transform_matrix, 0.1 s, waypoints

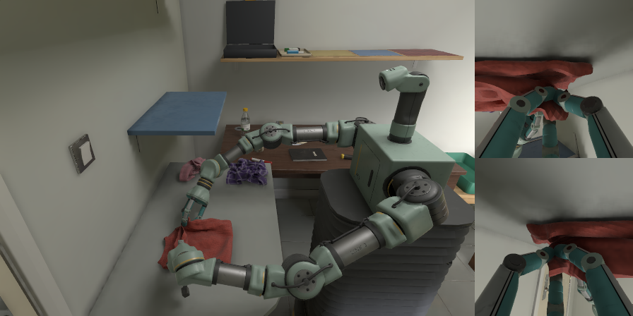R 739 22 827, 38 71 -60, -74 62 26, 2, tips 0 -7 147, 10 3 148, -6 8 148. L 727 176 827, 37 -71 -60, 74 61 -26, 1, tips 0 6 147, 8 0 148, -6 -12 147. Base. Camera 484 809 1543, 6 -88 -48, -100 -6 -2
right matrix: -0.553 -0.744 0.376 0.739 -0.347 0.615 0.708 0.022 -0.758 0.261 -0.598 0.827; gripper: 0.002; thumb: 0.000 -0.007 0.147; index: 0.010 0.003 0.148; middle: -0.006 0.008 0.148
left matrix: -0.556 0.743 0.372 0.727 0.347 0.614 -0.709 0.176 -0.755 -0.265 -0.600 0.827; gripper: 0.001; thumb: 0.000 0.006 0.147; index: 0.008 0.000 0.148; middle: -0.006 -0.012 0.147
base: 0.000 0.000 0.000

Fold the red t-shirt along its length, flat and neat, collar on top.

right matrix: -0.609 -0.702 0.370 0.740 -0.304 0.638 0.708 0.022 -0.733 0.318 -0.602 0.819; gripper: 0.033; thumb: 0.000 0.018 0.130; index: -0.023 -0.013 0.121; middle: 0.025 -0.014 0.119
left matrix: -0.606 0.705 0.368 0.728 0.306 0.634 -0.711 0.176 -0.735 -0.318 -0.599 0.818; gripper: 0.036; thumb: 0.000 -0.020 0.129; index: -0.027 0.016 0.118; middle: 0.023 0.013 0.121
